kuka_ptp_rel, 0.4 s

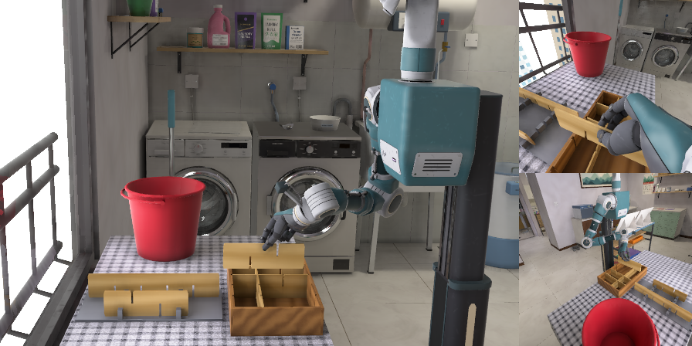R joints -14 33 -33 134 -33 -105 131, 351 -224 916, 53 -1 -85, 5 -100 5, 0, tips 16 42 123, 22 56 124, 4 55 122, -10 38 59, -21 37 55. Torso joints 804. Base. Camera 567 1438 1502, -11 -97 -23, -99 11 2

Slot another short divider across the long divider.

PTP_REL {A1 -5.05, A2 -1.27, A3 1.29, A4 -0.22, A5 -3.38, A6 3.41, A7 1.19}
SET_torso({t1 -1.2})
